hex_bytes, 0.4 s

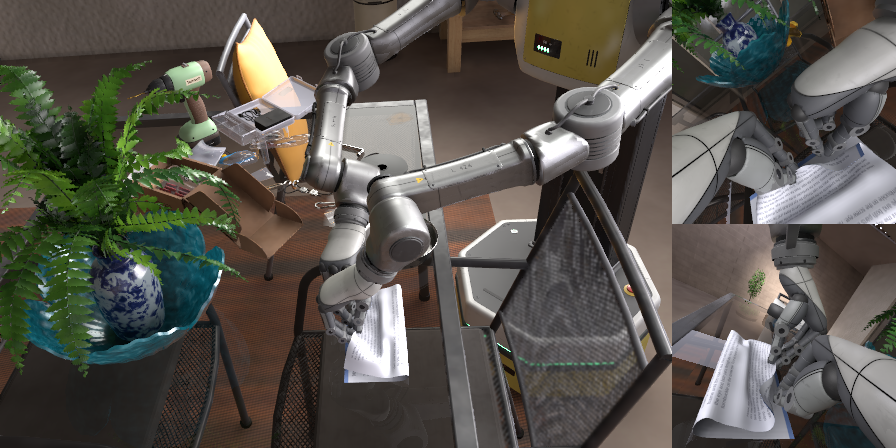R -40 819 806, 1 92 -38, -40 -35 -85, 0, tips 18 48 133, 18 58 136, 7 49 68, -11 47 60. L -39 801 742, 12 99 -1, 99 -12 -4, 0, tips 17 -44 135, 26 -53 135, 6 -52 135, -12 -52 131. Camera 1554, -5 61 79, 100 8 0

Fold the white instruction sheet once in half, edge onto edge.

801800800800800800FFF8008008008008008008008008008008008007F07E881680E8067D1FFF800800800800800800800800800800800800
